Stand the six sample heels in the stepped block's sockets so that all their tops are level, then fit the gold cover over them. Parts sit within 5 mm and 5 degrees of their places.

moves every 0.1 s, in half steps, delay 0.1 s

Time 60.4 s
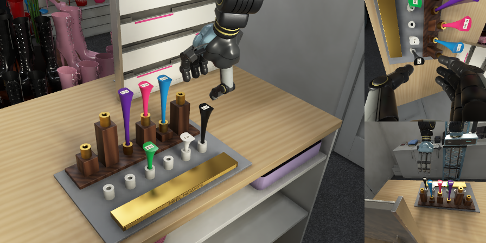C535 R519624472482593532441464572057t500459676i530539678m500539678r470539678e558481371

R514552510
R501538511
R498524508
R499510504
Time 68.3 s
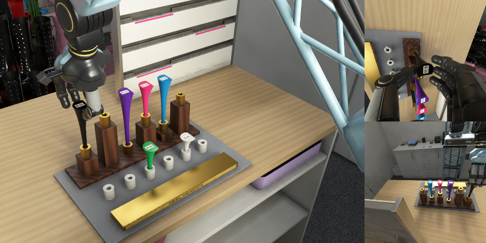C535 R440627449481593530440465572036t500470676i530523677m500530678r470523677e511490359

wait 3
R500500500t500503499m500495499
Rt500501500m500499500
Rt500499500i500501500m500501500r500501500
hold
Rt500499500i500502500m500501500r500502500
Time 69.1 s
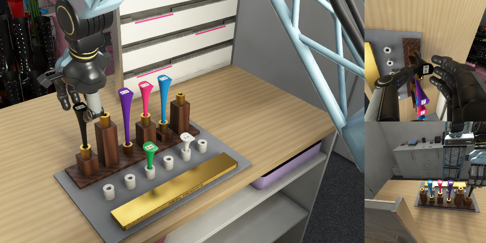C535 R440628449481593530440465572040t500469676i530524677m500532679r470524677e511491360

Rt500499500i500502500r500502500
Rt500495500i500505500m500504500r500505500
Rt500492500i500511501m500507500r500511501
Ri500511501r500511501
Rm500503500
Ri500504500m500500499r500504500
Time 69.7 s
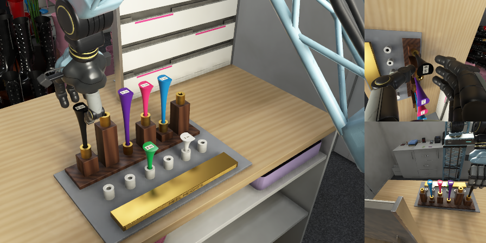C535 R440628449481593530440465572053t500462676i530534678m500538679r470535678e511491360

hold
hold
hold
R510480492t500498500i500503500m500502500r500503500
R525460484
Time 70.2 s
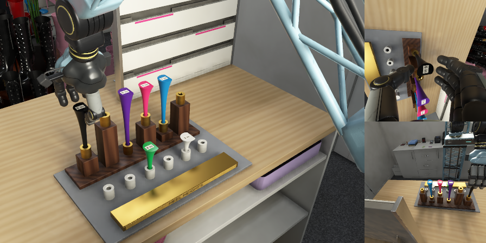C535 R440627448481594530440465572054t500460676i530538678m500538678r470538678e511490359

R546450477502502499500t500498500i500502500r500502500
R565458474
R584480473
R603500474
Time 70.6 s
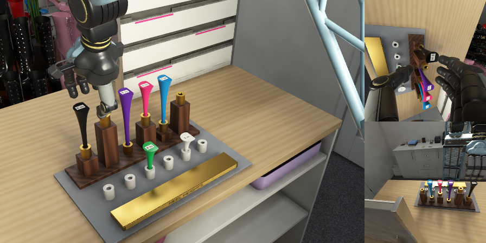C535 R453619443482593532441464572057t500459676i530539678m500539678r470539678e520481352

R609522474502502501500
R603542479
R591562488
R576574502501500498500
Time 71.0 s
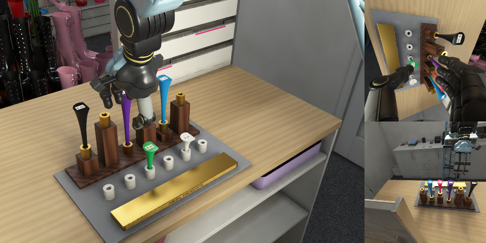C535 R474627439482593533441463572057t500459676i530539678m500539678r470539678e529477352

R556576514
R539572517501502498500
R524562517502502499500
R515552514
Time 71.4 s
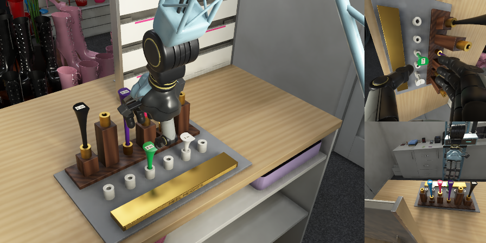C535 R483642442483593534441463572057t500459676i530539678m500539678r470539678e528483361

R507536512
R502522509
R501510504
hold
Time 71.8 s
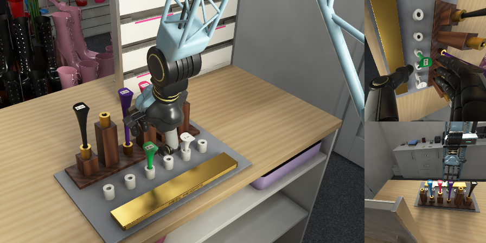C535 R484647444483592534442462572057t500459676i530539678m500539678r470539678e526486366

hold
hold
hold
R496514505
R493528511
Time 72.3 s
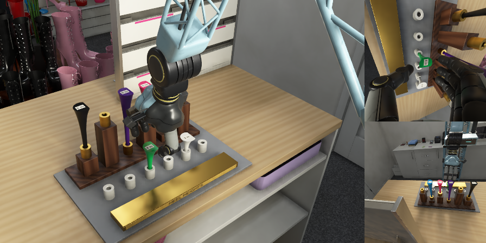C535 R484647444483592535442462572057t500459676i530539678m500539678r470539678e525487366

R492538514
R492536514
R495528511
R496522505
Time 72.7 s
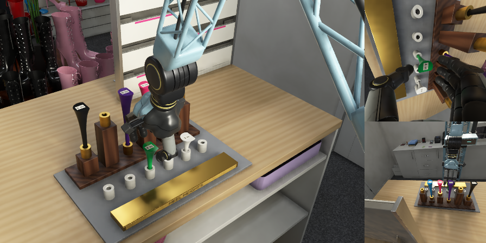C535 R482655447483592534442462572057t500459676i530539678m500539678r470539678e522492371

R499512504
hold
hold
Rt500502500i500499500m500499500r500498500
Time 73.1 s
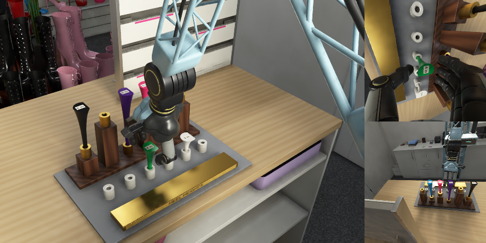C535 R482657448483592534442462572057t500459676i530539678m500539678r470539678e521494372

Rt500505500i500495500m500495500r500495500
Rt500509500i500492500m500492500r500492500
Rt500511500i500489500m500490500r500490500
Rt500512500i500489500m500489500r500489500
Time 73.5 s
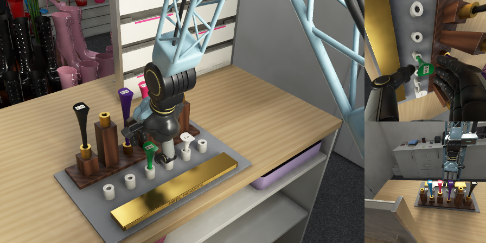C535 R482657448483592534442462572042t500466676i530532678m500532678r470532678e521494372

Rt500512500i500489500m500489500r500488500
Rt500501499i500501500m500500499r500501500
Rt500502498i500502499m500498498r500502499
Rt500505497i500502499m500495498r500502499
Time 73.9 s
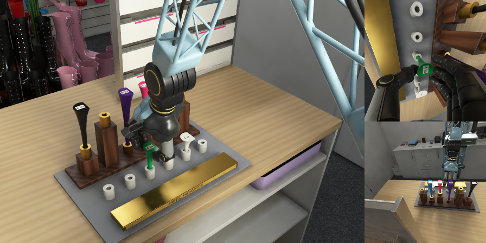C535 R482657448483592534442462572036t500471676i530526678m500530678r470526678e521494372

Rm500495499
Rt500506499i500498500m500494499r500498500
hold
Rm500493499
